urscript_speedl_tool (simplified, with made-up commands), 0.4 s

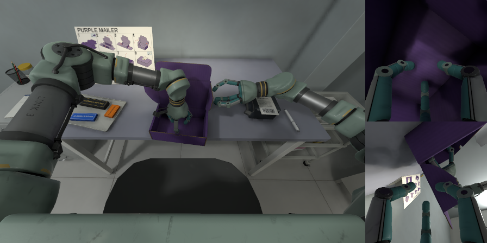R 145 398 431, -93 34 12, -35 -82 -46, 47, tips 0 -33 146, 27 15 146, -27 15 146. L -22 525 378, 0 100 0, -79 0 61, 52, tips 0 34 145, 29 -19 145, -28 -20 145. Base. Head 0 53. Camera 1291, 0 80 60, 100 0 0

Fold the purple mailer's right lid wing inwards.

right: speedl(in_tool([0.000, 0.011, 0.018, 0.01, -0.02, 0.01]), a=5)
right: rq_move(162)
right: set_thumb([0.000, -0.014, 0.007])
right: set_index([0.021, 0.014, 0.008])
right: set_middle([-0.020, 0.013, 0.008])
left: speedl(in_tool([0.000, 0.000, 0.000, 0.00, 0.00, 0.00]), a=5)
left: rq_move(147)
left: set_thumb([0.000, 0.000, 0.000])
left: set_index([0.000, 0.000, 0.000])
left: set_middle([0.000, 0.000, 0.000])
set_base([0.000, 0.000, 0.000])
set_head([0.00, 0.00])
